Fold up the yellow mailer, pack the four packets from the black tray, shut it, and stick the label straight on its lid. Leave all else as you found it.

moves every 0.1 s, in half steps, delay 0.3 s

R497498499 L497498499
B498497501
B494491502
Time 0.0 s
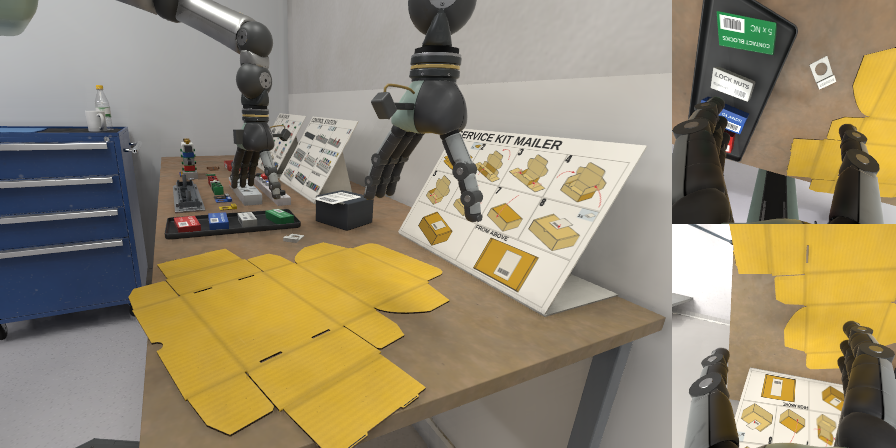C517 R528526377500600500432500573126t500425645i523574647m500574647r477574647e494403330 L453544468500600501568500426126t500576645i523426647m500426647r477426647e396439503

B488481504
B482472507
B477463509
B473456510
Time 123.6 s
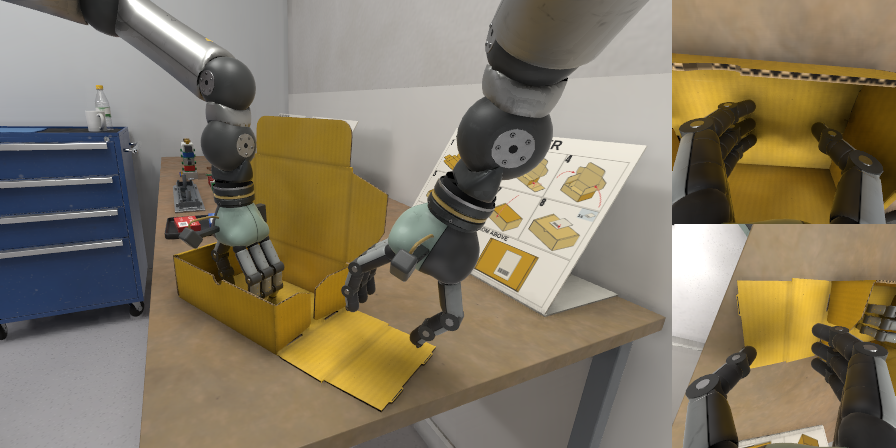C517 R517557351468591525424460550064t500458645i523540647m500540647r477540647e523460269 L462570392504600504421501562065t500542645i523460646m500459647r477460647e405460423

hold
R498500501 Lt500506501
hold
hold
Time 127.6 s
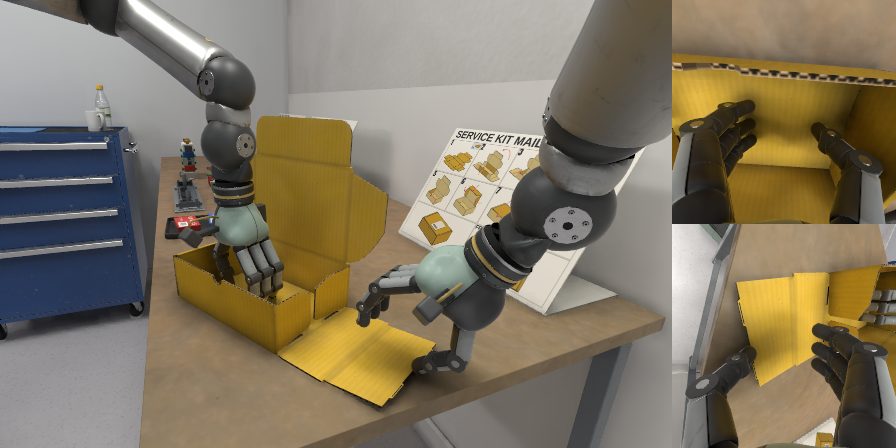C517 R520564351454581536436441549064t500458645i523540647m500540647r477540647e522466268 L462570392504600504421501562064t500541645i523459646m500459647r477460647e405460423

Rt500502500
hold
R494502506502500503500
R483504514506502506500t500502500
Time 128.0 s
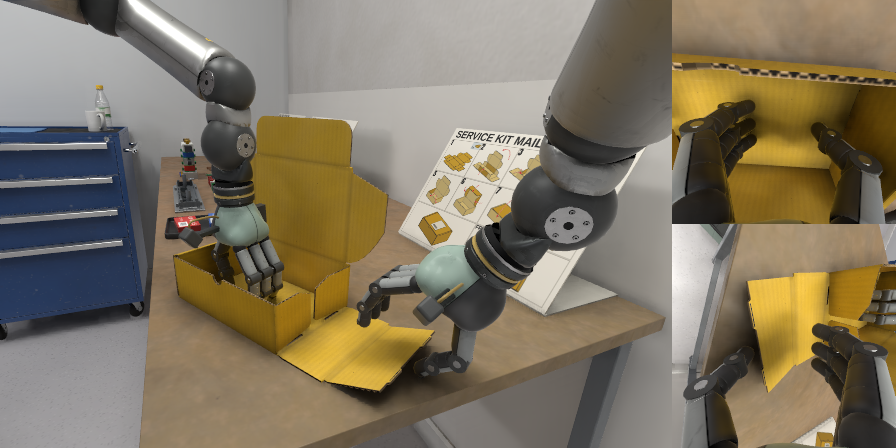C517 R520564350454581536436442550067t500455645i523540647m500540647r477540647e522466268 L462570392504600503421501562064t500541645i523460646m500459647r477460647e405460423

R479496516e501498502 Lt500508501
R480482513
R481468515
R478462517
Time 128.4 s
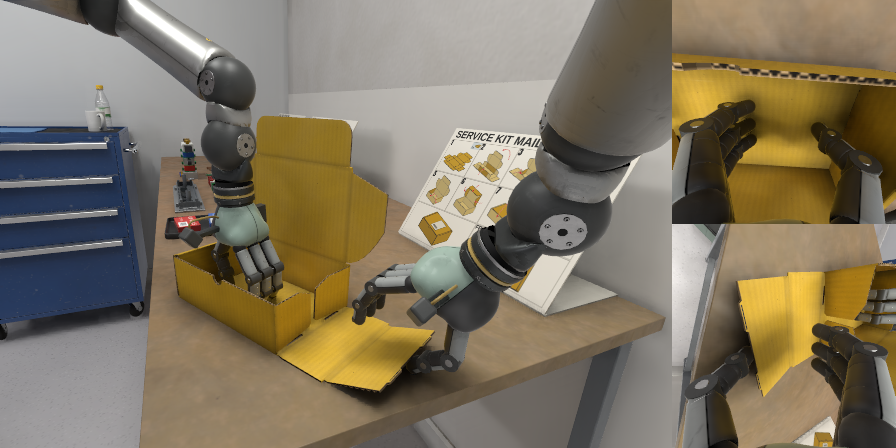C517 R518564352452579538438439549065t500457645i523540647m500540647r477540647e522467268 L462570392504600503421501562064t500541645i523460646m500459647r477460647e405460423

R473458522
R467454527
R462454530
R459454532
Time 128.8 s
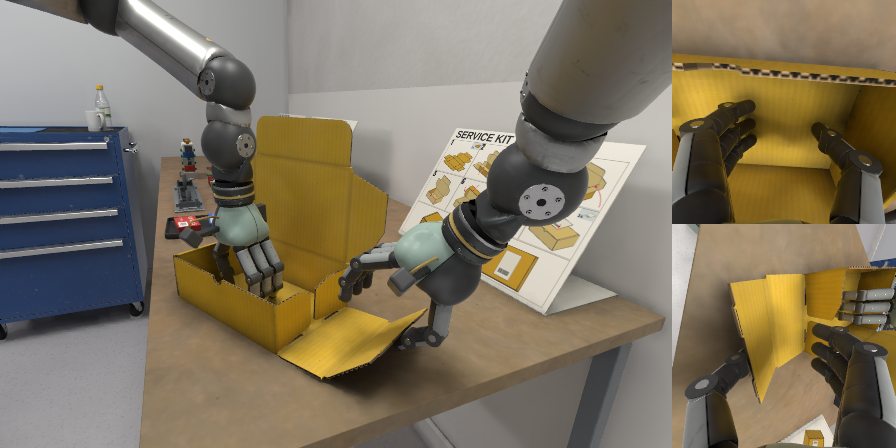C517 R513557355452579538438439549065t500457645i523540647m500540647r477540647e522465266 L462570392504600504421501562064t500541645i523460646m500459647r477460647e405460423

R455460534t500502500
R453466538
R451472539
R449480540t500503500
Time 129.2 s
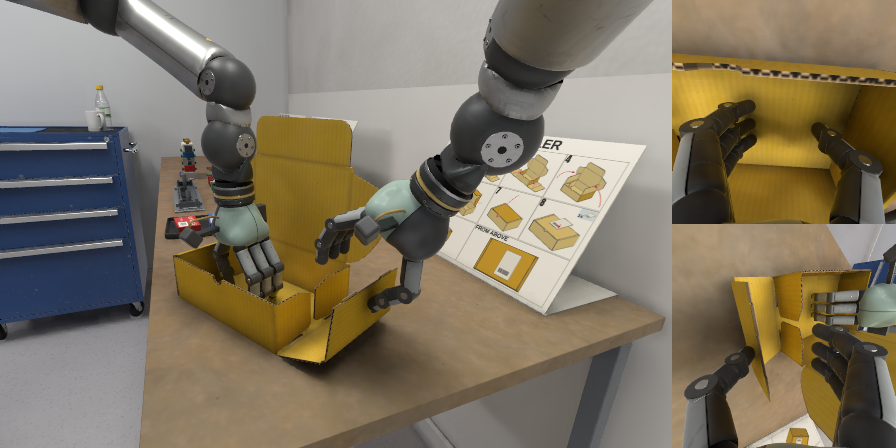C517 R505547362452579538438439549065t500457645i523540647m500540647r477540647e523462267 L462570392504600504421501562064t500541645i523460646m500459647r477460647e405460423

R447488541e503500530
R447496541
R447502541
R449506540 Li500476501
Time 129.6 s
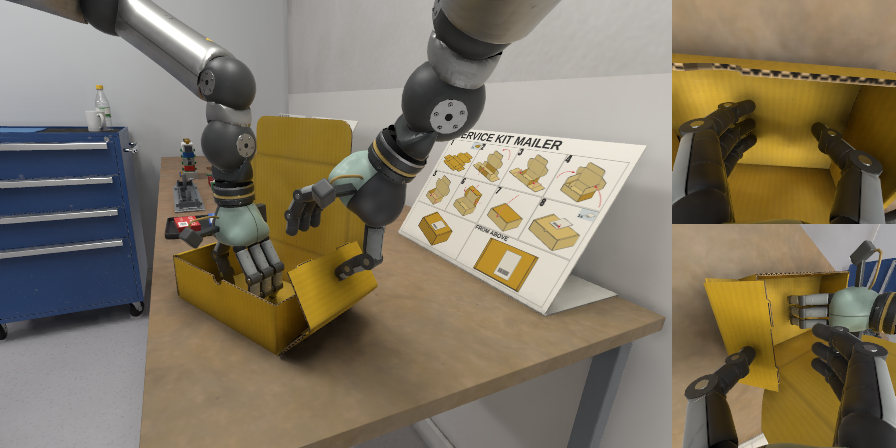C517 R495541370452579538437439549064t500458645i523540647m500540647r477540647e523462271 L462570392504600504421501562064t500541645i523460646m500459647r477460647e405460423

R479500516501500502500
R526492481
R558490456t500498501 Lt500507500
R567492449
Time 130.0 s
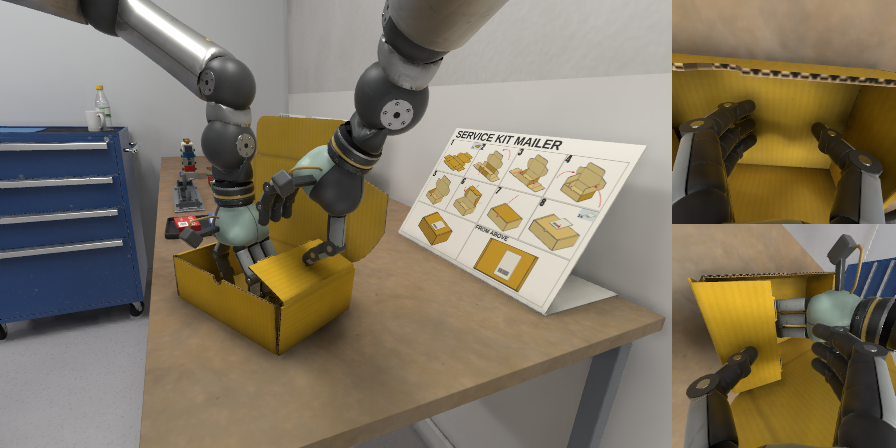C517 R484541379452579538437439548062t500460645i523540647m500540647r477540647e524464279 L462570392504600503421501562064t500541645i523460646m500459647r477460647e405460423

R567496451t500497501 Li500476500
R565498452t500498500
R547498465
Rt500500499
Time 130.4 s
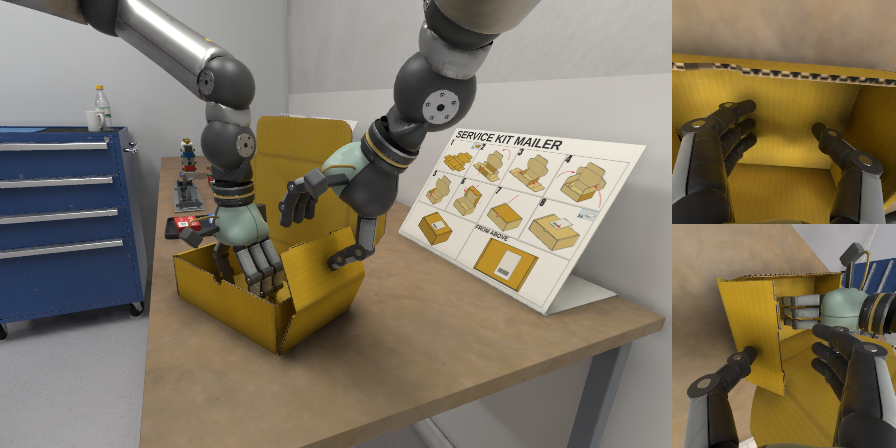C517 R496539369452579538438438548063t500459645i523540647m500540647r477540647e523462272 L462570391505600503421502562065t500542645i523460647m500459647r477460647e405460423

R503500498 Lt500506501i500475500
hold
hold
R522504481499500498500e500490491
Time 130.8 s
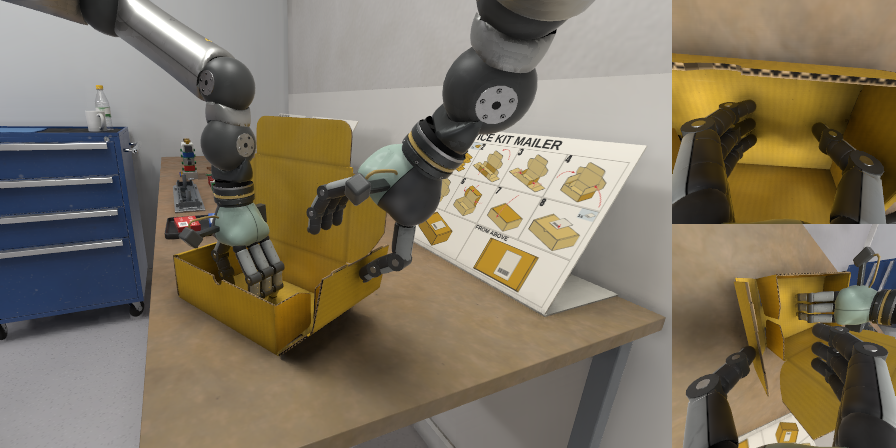C517 R504539363452579539438438548064t500458645i523540647m500540647r477540647e523460266 L462570391505600503421502562065t500542644i523460647m500459647r477460647e405460423

R555510451499500494500e495484471
R578516434501502493500
R581526432 Li500475499
R569538448500500504500
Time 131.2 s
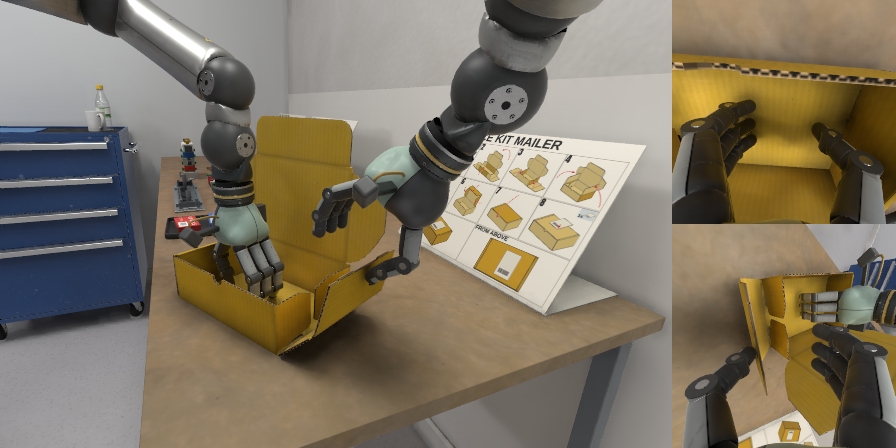C517 R507540360453579538437439548064t500458645i523540647m500540647r477540647e523459265 L462570392505600503421502562065t500542644i523460647m500459647r477460647e405460423

R555554467502500512500 Li500474499
R523558492505500513500
R484552516505500509500 Lt500506501i500475500
R459530530502500503500
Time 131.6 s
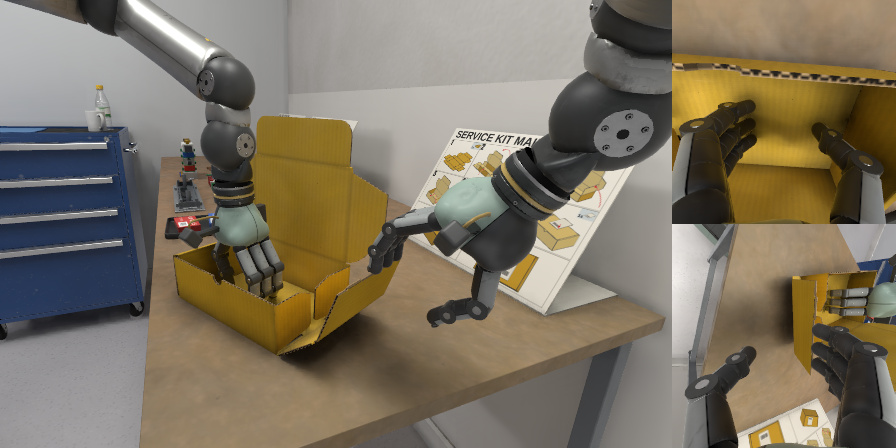C517 R523546347453579539438438548064t500458645i523540647m500540647r477540647e521458259 L462570391505600503421501562065t500542645i523459646m500459647r477460647e405460423

R455504534501500502500
R456484536503500501500
R457476533504500503500 Lt500506502
R457478533506500506500
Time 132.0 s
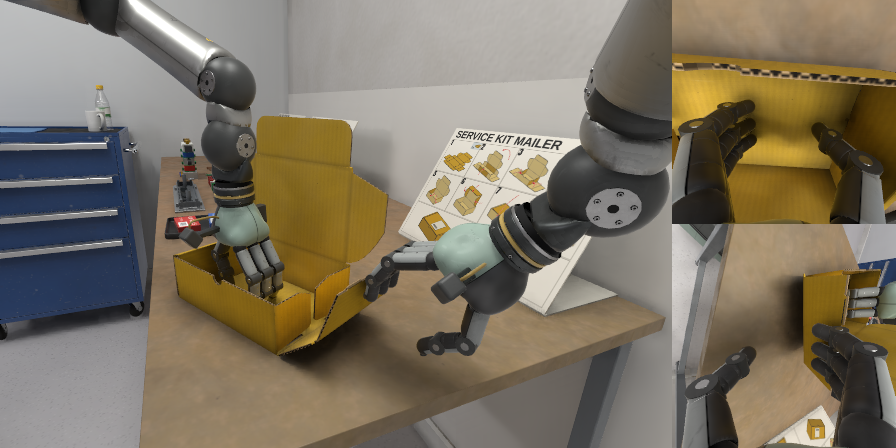C517 R520555350448574541442433546064t500458645i523540647m500540647r477540647e522464263 L462570391504600503421501562064t500542645i523459646m500459647r477460647e405460423

R454484537506500510500e500502509 Li500476500
R453490538505500509500 Lt500506501
R451492539506500506500
R451500539505500504500
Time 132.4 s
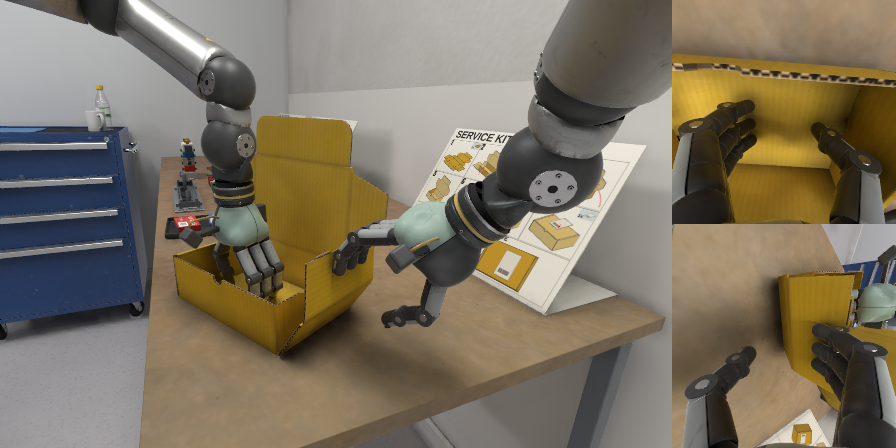C517 R510550357445571544444430544064t500458645i523540647m500540647r477540647e522465263 L462570392504600504421501562064t500541645i523459646m500459647r477460647e405460423

R453506538502500503500
R454512537495500496500 Li500477501
R458518535488500484500
R460520531477500472500i500501500
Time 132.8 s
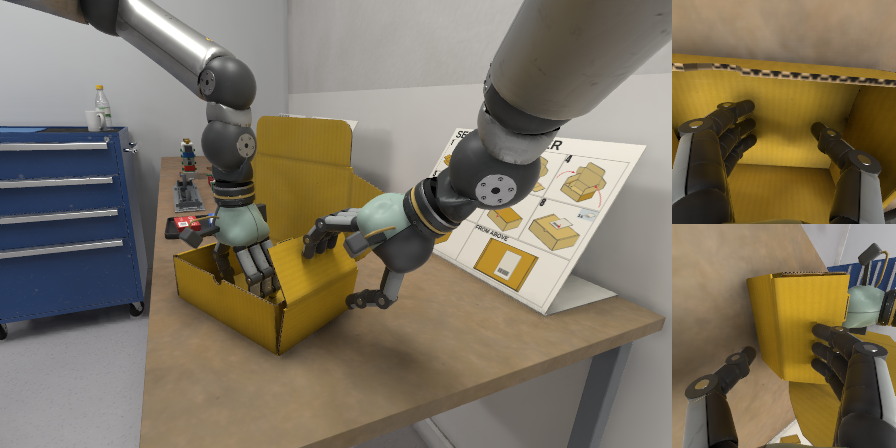C517 R500550366442567546447426542064t500458645i523540647m500540647r477540647e522467266 L462570392504600504421501562064t500541645i523459646m500459647r477460647e406460423

R466520526469500460500 Lt500506500
R479512516473500465500
R492504507488500482500
hold
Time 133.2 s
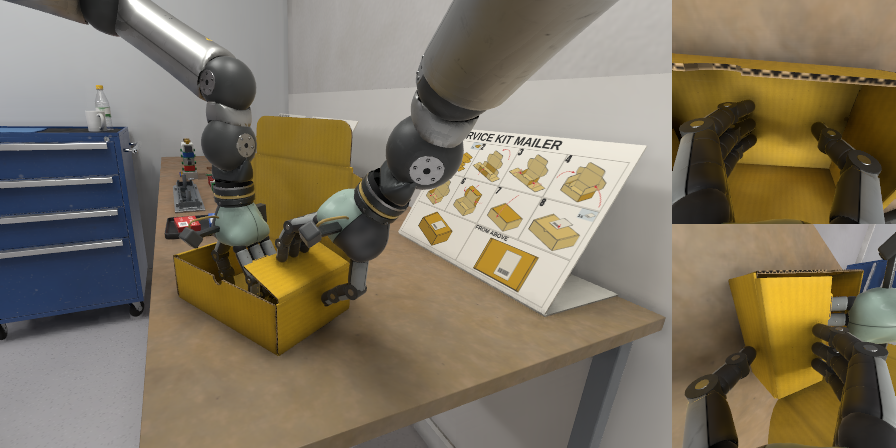C517 R491554373453580537437440550064t500458645i523540647m500540647r477540647e522468275 L462570391504600504421501562064t500541645i523459646m500459647r477460647e405460423

Li500478500
hold
R497504499500500496500i500496500m500496500r500496500
R494506497500498488500i500492500m500492500r500493500
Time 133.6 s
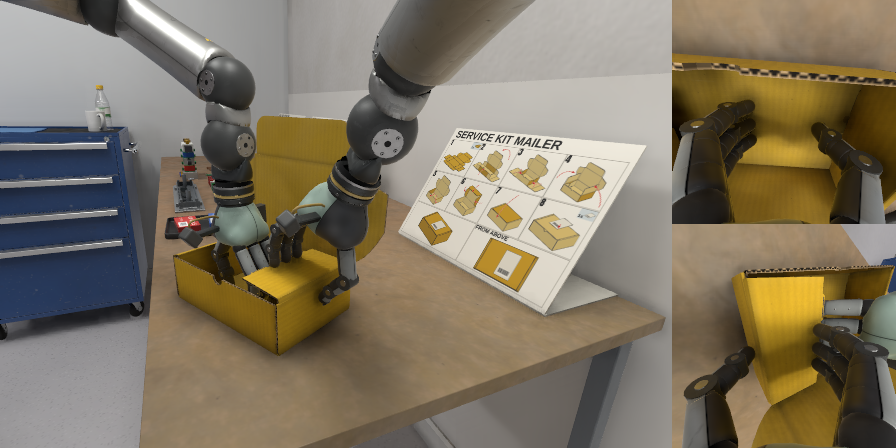C517 R490555374463588530431453555066t500457645i523541647m500541647r477540647e523467283 L462570392505600503421502562064t500541645i523459647m500459647r477460647e405460423

R493508492504498486500t500500501i500489500m500489500r500490500
R494506490504498486500i500488500m500489500r500489500e501494490
R495506487505500488500t500507500i500498500m500499500r500498500e500496488
R494504490507502487500e500498484
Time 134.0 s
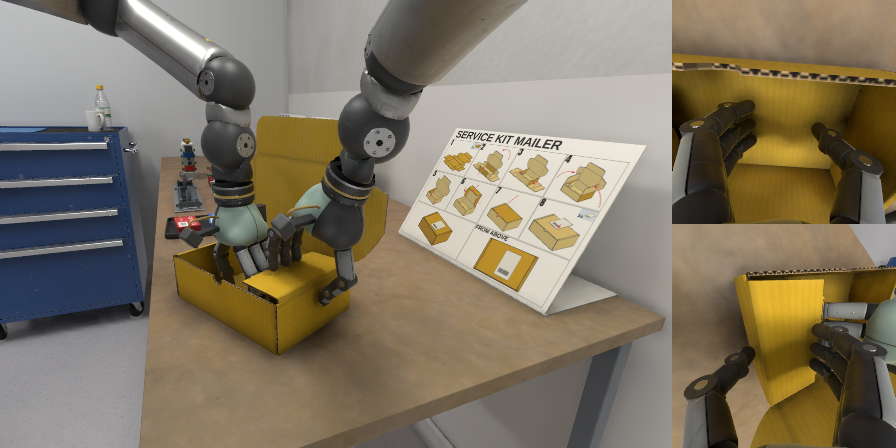C517 R489555374468590530428456554062t500457645i523538647m500536647r477536647e523467284 L462570392505600503421502562064t500541645i523459646m500459647r477460647e405460423

R493506488504502486500
R494506490503500485500
R495510491499502482500
R495512491498504480500
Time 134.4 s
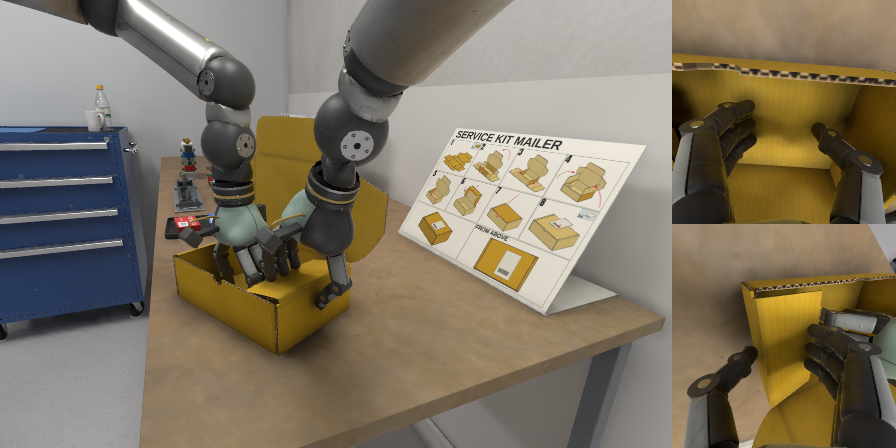C517 R488557371477591533424461553053t500461645i523535647m500532647r477532647e523466280 L462570392505600503421502562064t500541645i523459646m500459647r477460647e405460423

R495510496498502485500 Lt500506501
hold
Li500478501
R500500500t500504499i500494499m500496499r500496499
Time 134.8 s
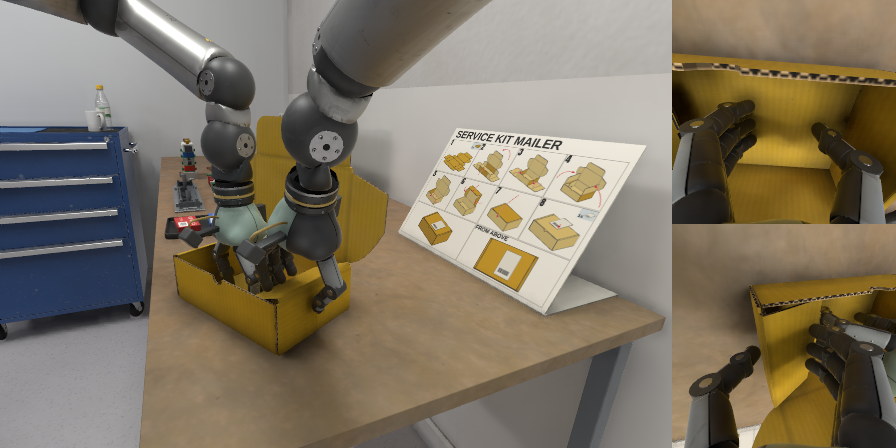C517 R487558369489594534421471554052t500463645i523536647m500533647r477533647e523467281 L462570392505600503421502562064t500541645i523459646m500459647r477460647e405460423

hold
Rt500504500
Rt500504500i500496500m500497500r500497500
Rt500504500i500496500
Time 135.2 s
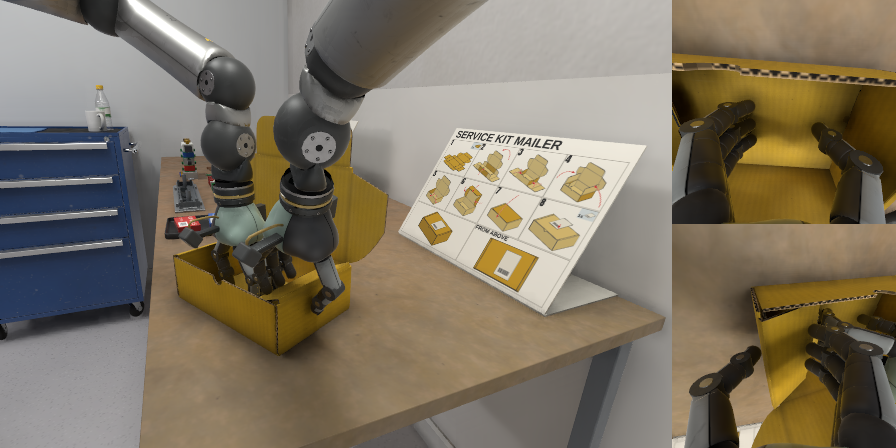C517 R487559369490594533420473554049t500465644i523534646m500532646r477531646e523467281 L462570391505600503421502562064t500542645i523459646m500459647r477460647e405460423

Rt500504500i500495500m500498500
R499506498499502494500t500504499m500498500r500498500
R498512497499502489500t500505499i500494499m500498500
R497514495498502488500m500498500r500498500
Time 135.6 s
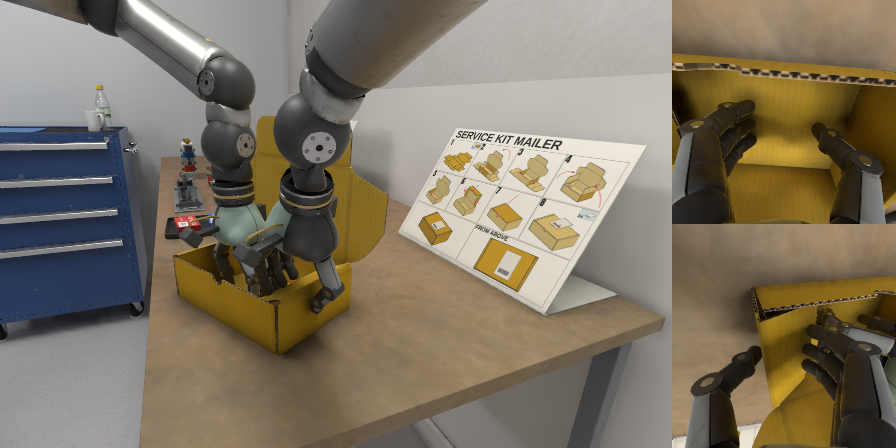C517 R487559369490594533420473554044t500466645i523533647m500528646r477528646e523467281 L462570391505600503421502562065t500542645i523459646m500459647r477460647e405460423

R499514494498502488500t500504500m500498500
R502514495499502489500i500496500m500498500r500498500
R502512495501502493500t500503500m500498500
R504510495t500503500i500496500m500498500r500498500
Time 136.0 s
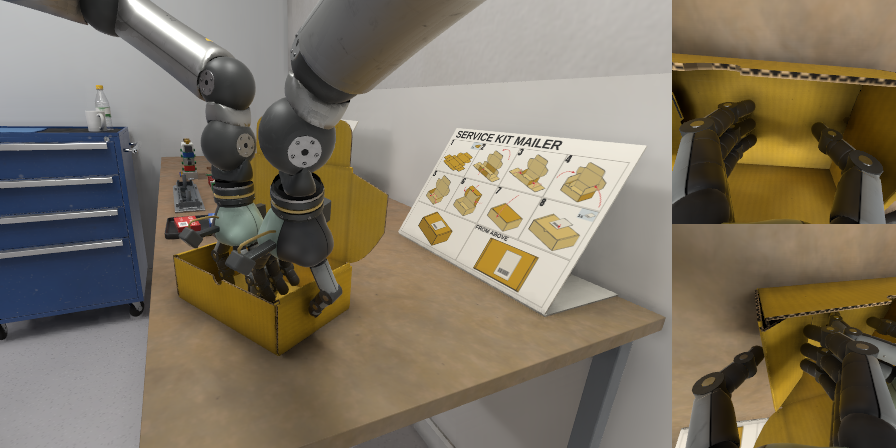C517 R487561368498595532419479556039t500469644i523530646m500526646r477526646e523468283 L462570391505600503421502562065t500542645i523459646m500459647r477460647e405460423

R507508496503498501500t500503500m500498500r500498500
R507508496504498503500t500503500i500496500m500498500r500498500
R507506496504498503500i500496500m500498500r500498500
R507504496503498505500t500502500i500495500m500497500r500498500
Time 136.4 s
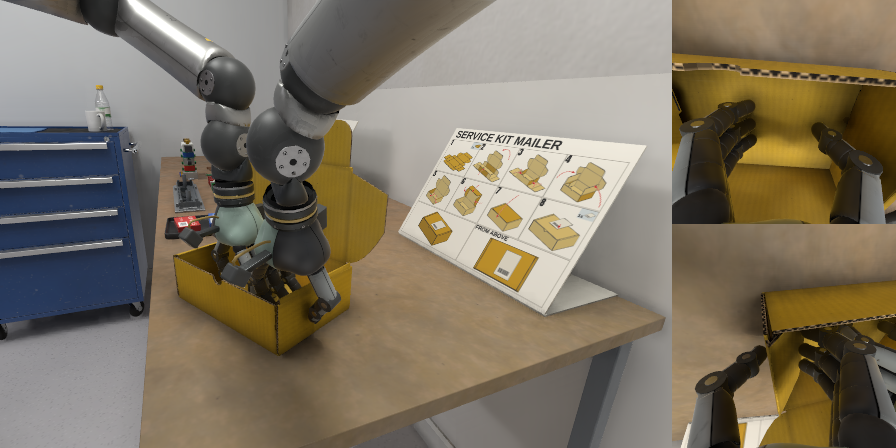C517 R488563367502595532419483556034t500472644i523528646m500524646r477524646e522469284 L462570391505600503421502562064t500542645i523459646m500459647r477460647e405460423

R507502496504498507500t500503500i500494500m500496500r500497500
R505500497t500504499i500494499m500495499r500497500
Rt500505499i500493499m500494499r500496500
R500500500t500506499i500492499m500494499r500496500 L500500500500500500500t500505502
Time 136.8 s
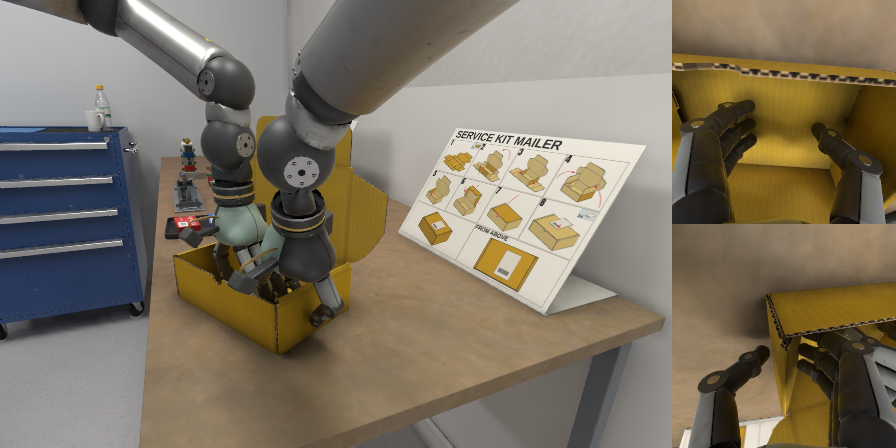C517 R489564366498594535419478554031t500475644i523527647m500524646r477522646e522470280 L462570391505600503421502562064t500541645i523459646m500459647r477460647e405460423

Rt500506499i500491498m500493499r500496499
Rt500506498i500492498m500494499r500496499 Lt500500501i500496499
Rt500507498i500492498m500493499r500495499 Lt500497499i500514499
Rt500508498i500491498m500493498r500495499 Lt500496499i500518499
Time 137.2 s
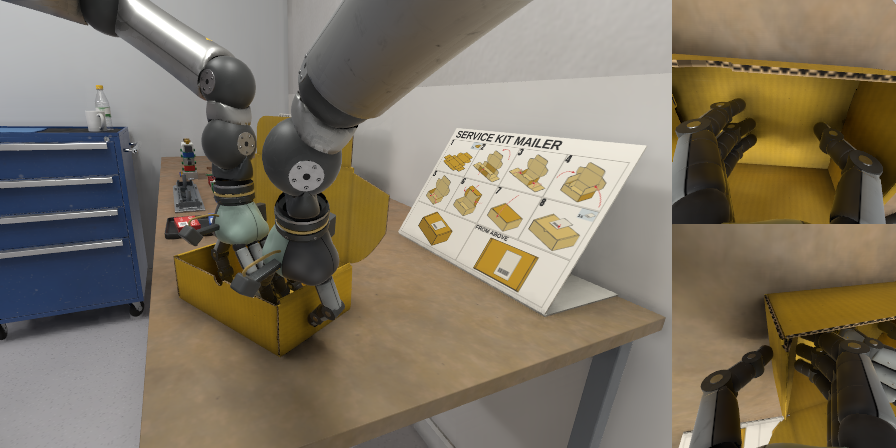C517 R489564366497593536419477554023t500479643i523523647m500520646r477518646e522470278 L463569392504600501421503562068t500545646i523443648m500459647r477460647e405460424

Rt500509497m500492498r500495499 Lt500496499i500514499
Rt500510497i500491498r500495499 Lt500494499i500501500m500504500r500503500
R498500501t500511497m500492498 L496504500t500481497i500505500m500510499r500510499
R500502500t500513496m500492498r500494499 L493518499502498499500t500470493i500511500m500516498r500515498
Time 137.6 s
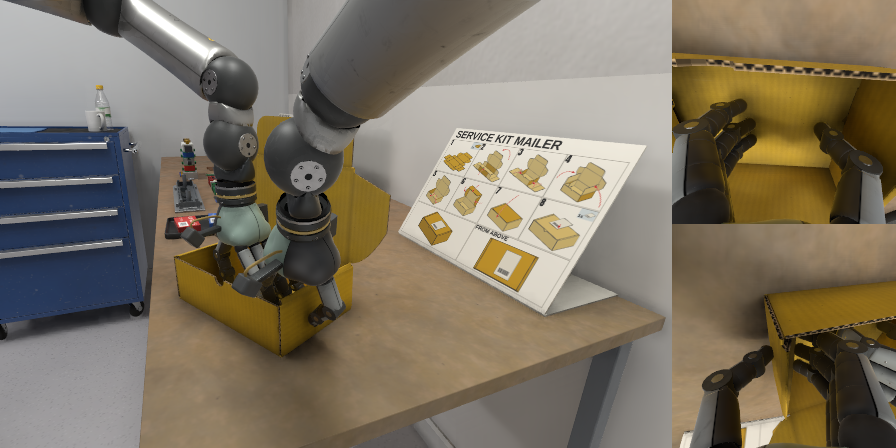C517 R489564365497593536419477554021t500480643i523521647m500518646r477516646e522470278 L463569391504600503421501562067t500544645i523453647m500459647r477460647e405460423

R501504502t500513495i500491497m500491497r500494498 L490530499505498497500t500477495m500510498r500510498
R501504502t500514495i500490497m500490497r500493498 L488532500t500493499m500501500r500501500
Rt500514495i500489497r500492497 L484530504t500512504i500510502m500495502r500496502
Rt500515495m500489497r500491497 Lt500520505i500507503m500490502r500492502
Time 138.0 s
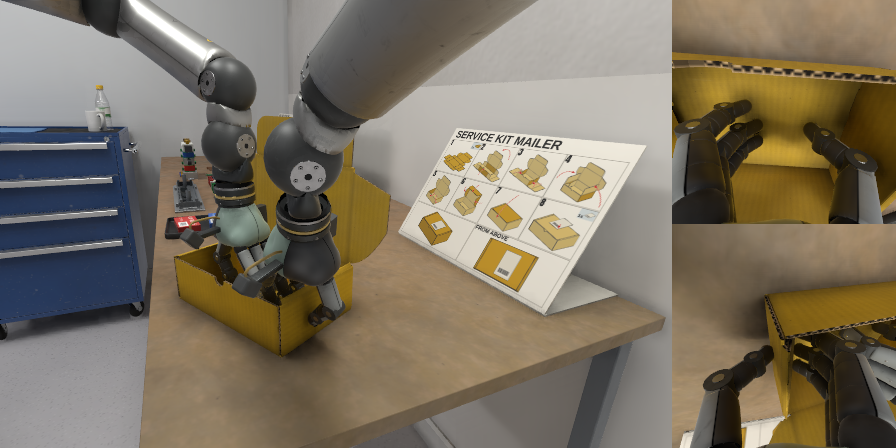C517 R490564365497593536419477554019t500481643i523520647m500518646r477515646e522470278 L463570391506600503421502561037t500526642i523457645m500471646r477470645e405460423

Rt500515494i500489496 Lt500528505i500504503m500484502r500490501
Rt500516493i500489496m500489496 Lt500532504i500503503m500482501
Ri500488496r500490496 Lt500534503i500502503m500484501
Rt500516493m500488495 L497500504500500500500t500535502i500501503m500489500
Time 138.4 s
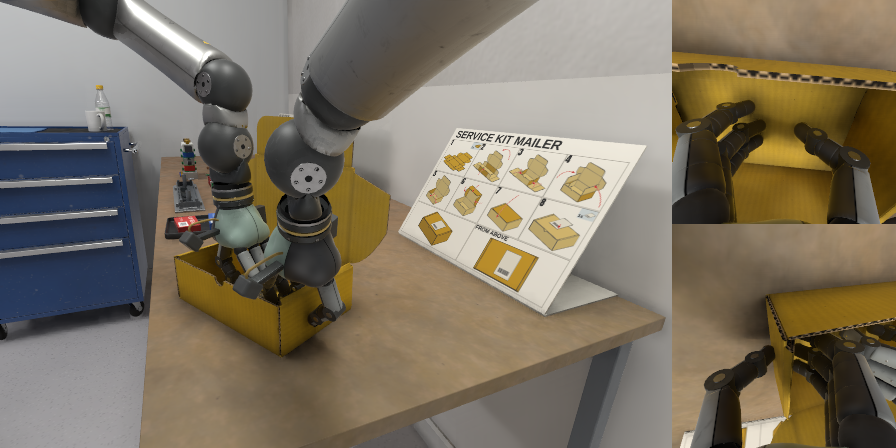C517 R490565365497593536419477554016t500482643i523519647m500517647r477515646e522470278 L464570391508600503421505561034t500521641i523460645m500470646r477467647e404461424

Lt500534501i500500503m500501500
R497498502t500517493i500488496m500488496r500489496 Lt500525499i500499501m500506500r500499500
Rt500518493i500488496m500487496 L493506499t500515499i500498499m500507500
Lt500498501
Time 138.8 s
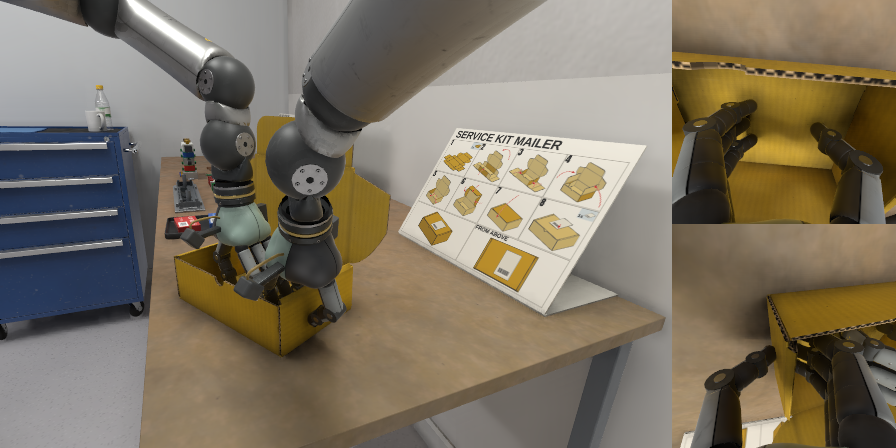C517 R490565365497593536419477554014t500484642i523518646m500516646r477514646e522470278 L464569391507600502421505561077t500547645i523461648m500452647r477461647e404461424

Rt500519491i500487495m500487494r500488495 Lt500484501i500499499
Lt500480501
Rt500521491m500486494r500487495 Lt500478500i500500499
R498504501 Lt500479500
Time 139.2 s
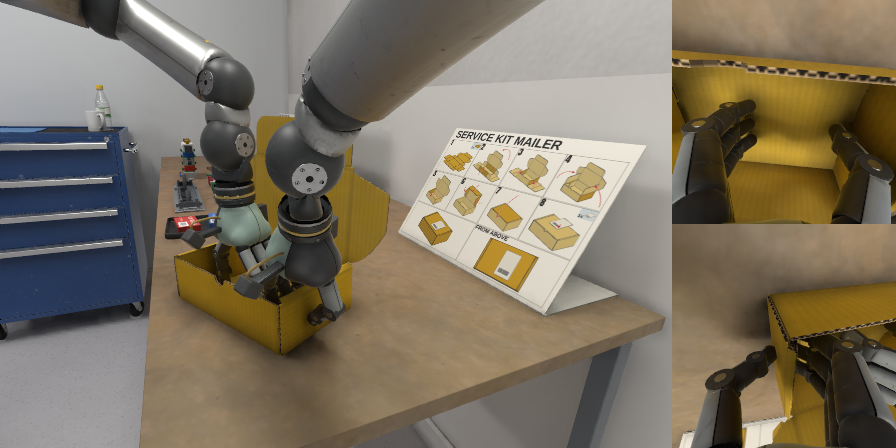C517 R490565366497593536419477554013t500484642i523517647m500515647r477514646e522470278 L464570391508600503421504561085t500561644i523460647m500459647r477460647e404461424

R498508501t500522490i500486495m500485494 L497492499t500481500
R496510500t500522489r500486494 L496464500499500498500t500483499
R496512500i500485494m500484493r500485493 L495438503502498499500t500496500i500500501
Rt500518491 L497422499t500504501
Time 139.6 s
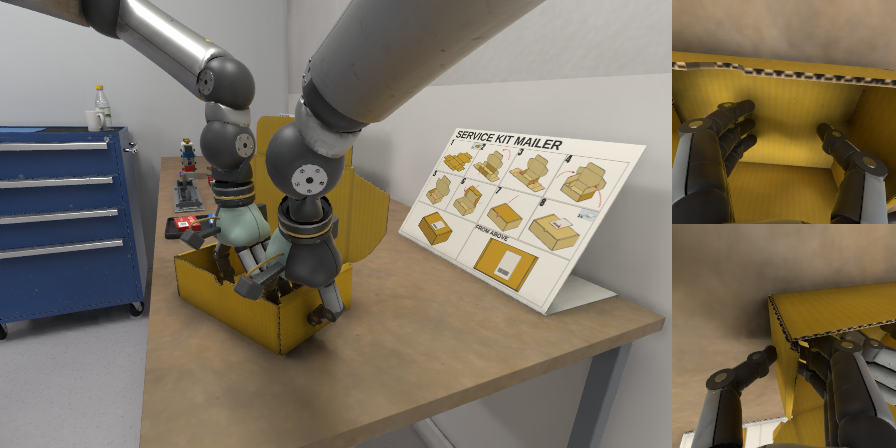C517 R490565365498593536419477554011t500485642i523516646m500515646r477513646e522470278 L463569391506600504421503561068t500545645i523459646m500459647r477460647e405461423

Rt500518492i500485494m500483493r500484494 L508428493493498492500t500507501e484458516
L535440485479496475500t500506501i500501500
L558452477466494459500t500504500
L566460475459494452500
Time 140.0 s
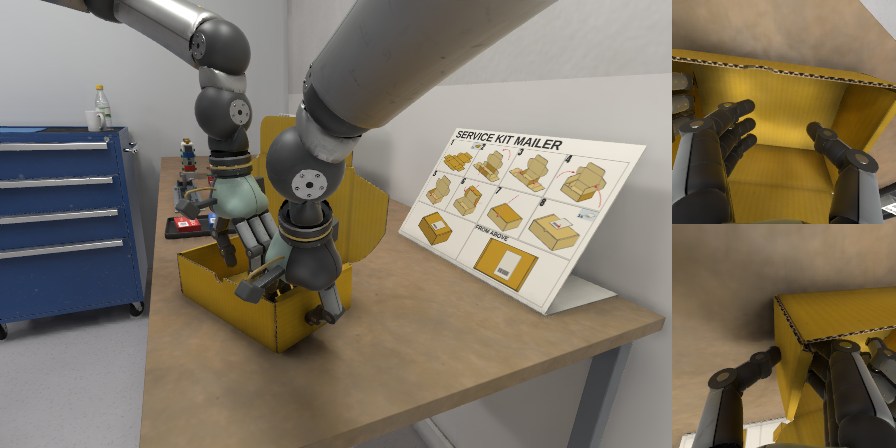C517 R490566366497593536419477554005t500489640i523514646m500513645r477511645e522470277 L464556390508600504420504560060t500537645i523459647m500459647r477460647e403455425

L568462474460496449500
L569464473461496451500
L571468472464494452500e448564513
L571478472466492452500e466568501
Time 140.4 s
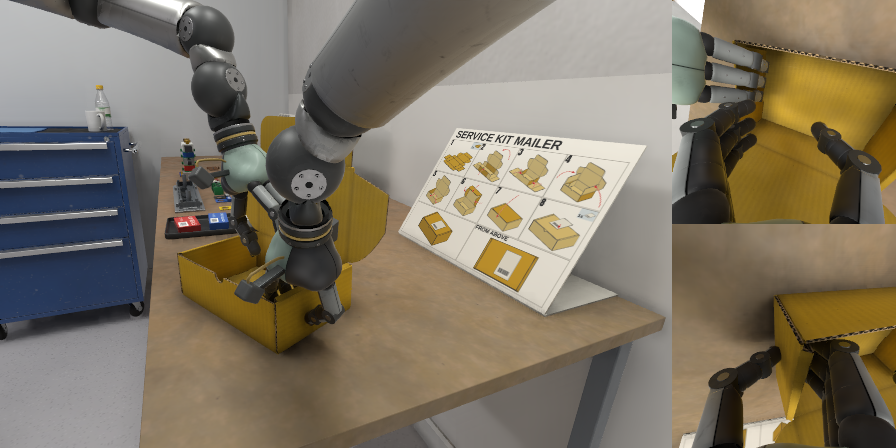C517 R490566366498593536419477554004t500489640i523513645m500512645r477510645e522470278 L477546385536591481425541551065t500542645i523460647m500459647r477460647e391455434

L567488472471492457500
L565498473478492460500
L559506474481492467500
L546516476488494479500
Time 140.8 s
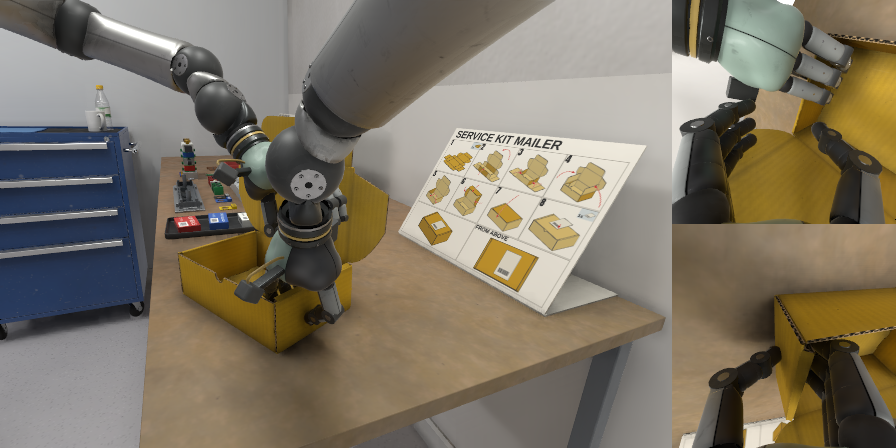C517 R490566366498593536419477554004t500490640i523513645m500511645r477510645e522470277 L493540379565567463443575534065t500542645i523460647m500459647r477460647e380468437

L529520482495496487500
Rt500516493r500486493 L512512489
hold
L498498501
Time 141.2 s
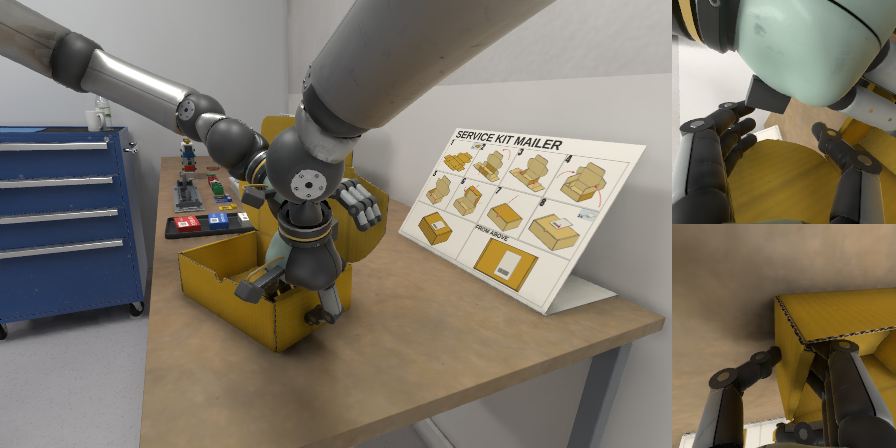C517 R490566366498593536419477554004t500490640i523513645m500511645r477510645e522470277 L505542374578548460457587522065t500542645i523460647m500459647r477460647e381482432

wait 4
L496500500
hold
hold
hold
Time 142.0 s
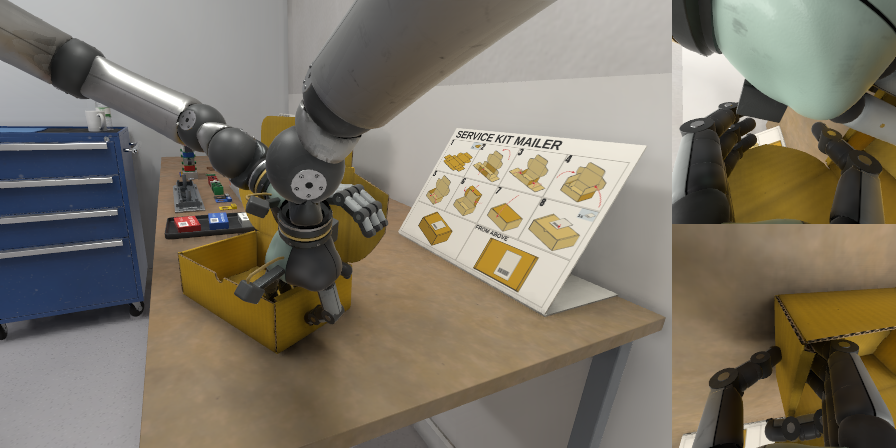C517 R490566366498593536419477554003t500490640i523512645m500511645r477510645e522470277 L506543373579547460459588522065t500542645i523460647m500459647r477460647e381485430

hold
hold
Rt500515494i500488495r500485493
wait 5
R497510499
R497514499
R496516497
R495518498
Rt500518491i500488495m500487495r500488495
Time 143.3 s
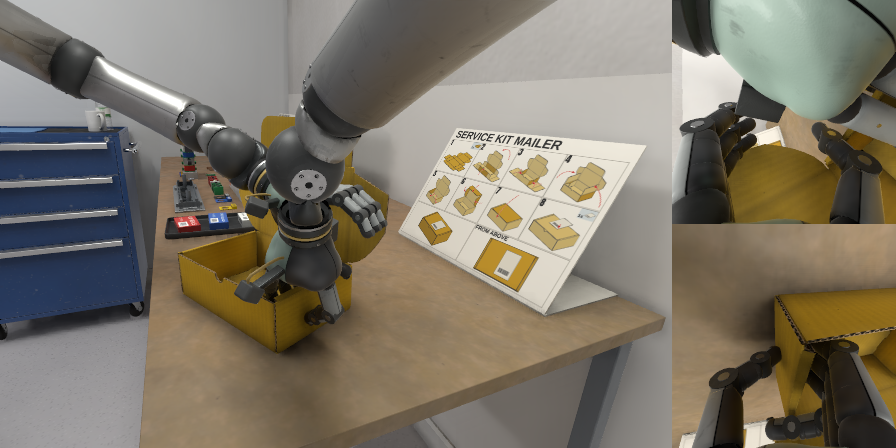C517 R490566366498593536419477554003t500490640i523512645m500511645r477510645e522471278 L506543373579547460459588522065t500542645i523460647m500459647r477460647e381485430

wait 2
R495518498
L497500504500502500500
L495502507
L495504512500504500500
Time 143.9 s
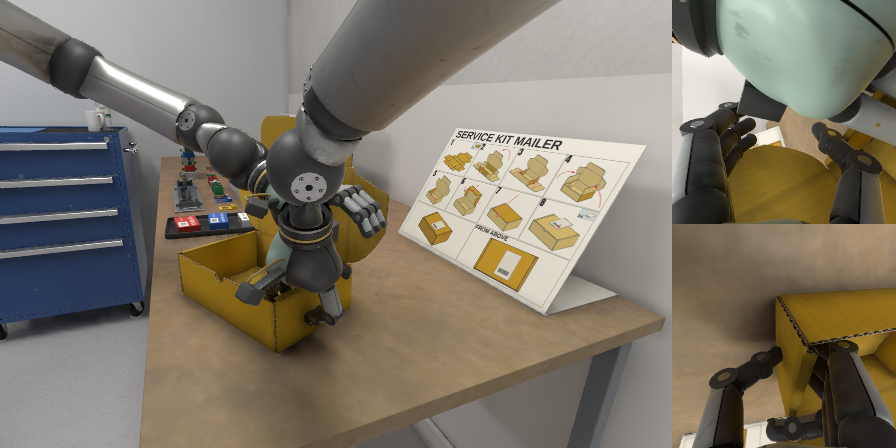C517 R490566366498593537419477554002t500491640i523512645m500511645r477510645e522471277 L506543373579547460459588522065t500542645i523460647m500459647r477460647e381485430

L496504509
L496504509500504500500
L496506509500504500500
L495504507
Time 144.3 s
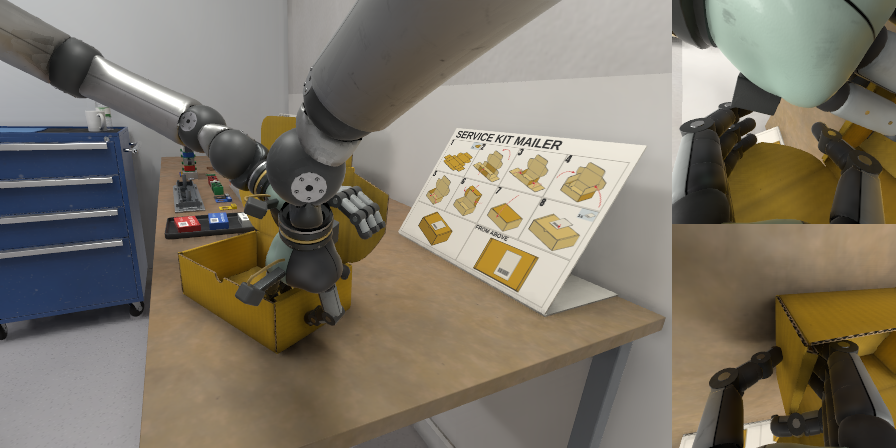C517 R490566366498593537419477554002t500491639i523512645m500511645r477510645e522471277 L505544375578547459459588523065t500542645i523460647m500459647r477460647e381485430

hold
Lt500503500
Lt500504500
hold
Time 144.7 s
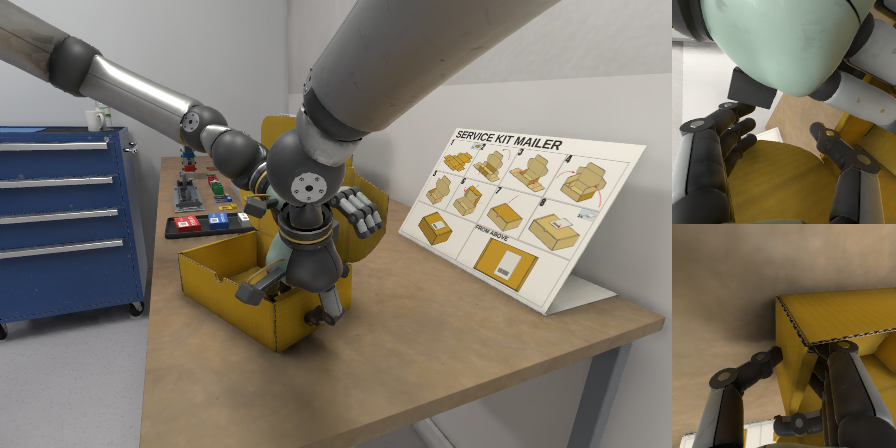C517 R490566366498593537419477554002t500491639i523512645m500511645r477510645e522471277 L505545375577547457459588523063t500540645i523460647m500459647r477460647e381485431

Lt500505500
hold
Lt500505500
Lt500506500
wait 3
Lt500506500
L497508504
L497514504
L497520504
L499526503t500507500
L499532503
L501536502t500511500
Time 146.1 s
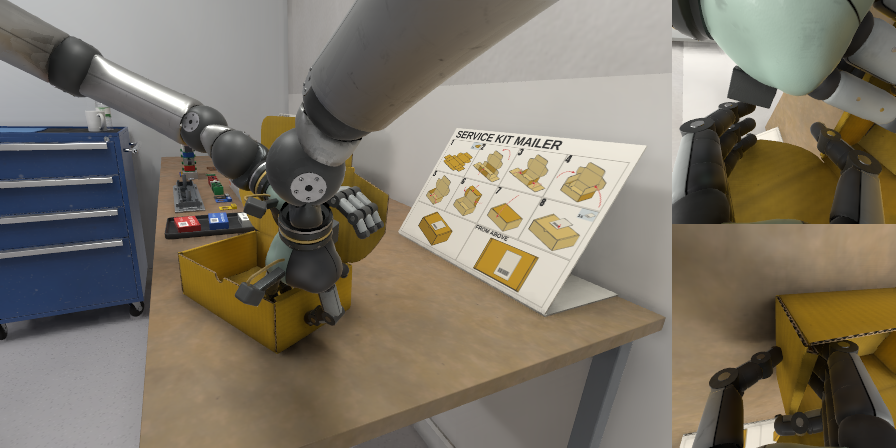C517 R490566366498593537419477554002t500491639i523512645m500511645r477510645e522471277 L505545376577547457460588524063t500540645i523460647m500459647r477460647e381485431

L501536502t500514501e504514491
Lt500518501
Lt500522501
L499530503t500524501
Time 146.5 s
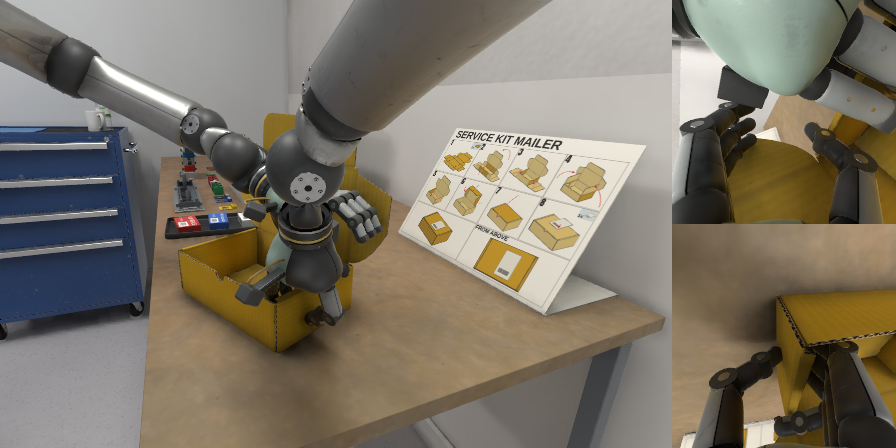C517 R490566365498593537419477554002t500491640i523512645m500511645r477510645e522471277 L504546376577548458459588524055t500532643i523460647m500459647r477460647e381485430

Lt500526501
Lt500528501
Lt500529500
Lt500530499
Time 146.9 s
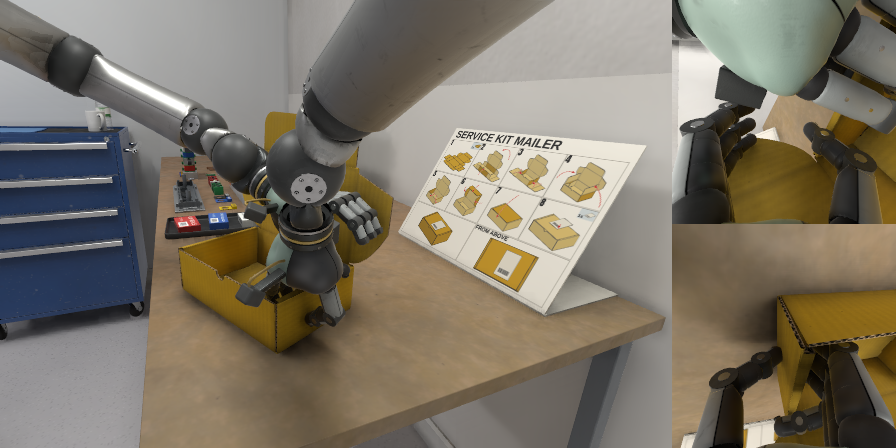C517 R491567365498593537419477554002t500491639i523513646m500511646r477510645e522471277 L505546375577548458458588524055t500532644i523460647m500459647r477460647e382485430

Lt500530498
Lt500531497
Lt500531497
Rt500509496i500493497m500492497r500493497 L498528501i500501500m500501500r500501500
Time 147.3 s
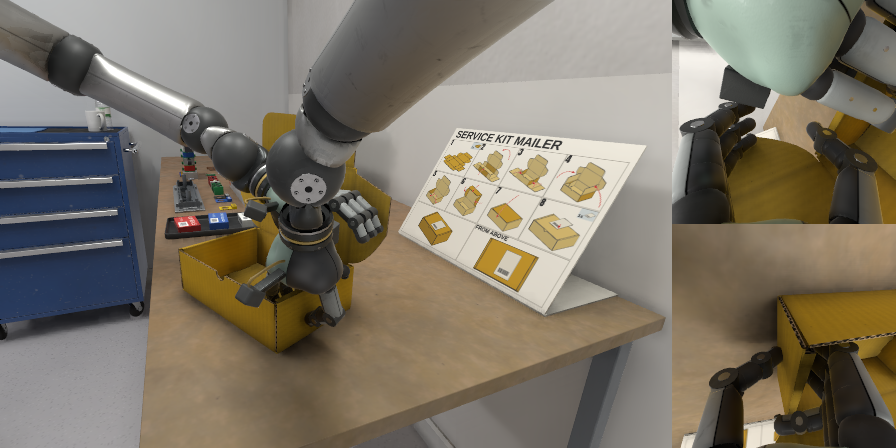C517 R490567365498593537419477554002t500491639i523513646m500511646r477510645e522471277 L505546375577548458458588524059t500536645i523460647m500459647r477460647e382484430

Rt500501500i500499500m500499500r500499500 L497510502t500530497
Rt500499500i500501500m500501500r500501500 L494492501496502497500
L494476501t500518498
Rt500499500i500500499m500500499 L489472501t500489499i500505499m500505499r500505499
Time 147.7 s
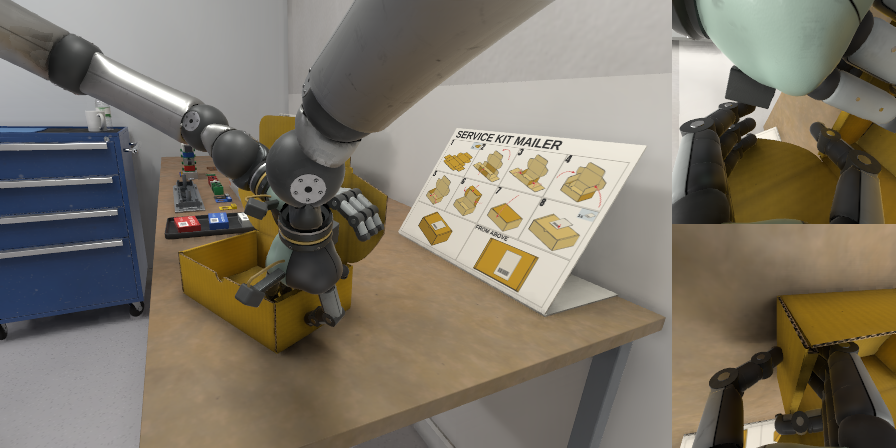C517 R490567366498593537419477554002t500491639i523513646m500512646r477511646e522471277 L505545376577548458458588524064t500541645i523460647m500459647r477460647e382484431

R496500497t500498500i500501499m500500499r500499499 L490480499t500467497i500511499m500511499r500511499
Rt500495501i500505500m500504500r500503500 Lt500454492i500516497m500516497r500516497
Rt500486504i500510501m500512500r500512500 Lt500465492i500513498m500514498r500513498
Rt500478505i500512501m500516500r500517500 Lt500511502i500491501m500491501r500491501
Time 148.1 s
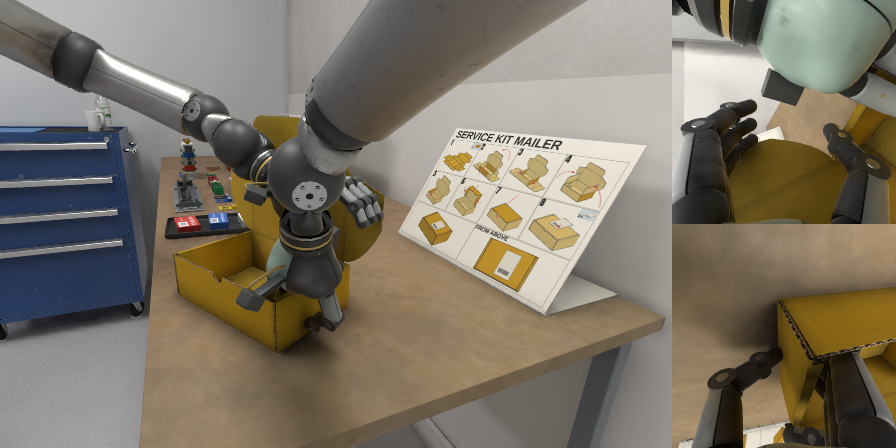C517 R490569366497593536419477554006t500490639i523514646m500514646r477513646e522472278 L504540376577547457459588523071t500551645i523463646m500462646r477463646e380482432

Rt500479504i500513500m500515500r500516500 Lt500523505r500486502
Rt500486502i500510500
Rt500494501 Lm500495500
Rr500502501
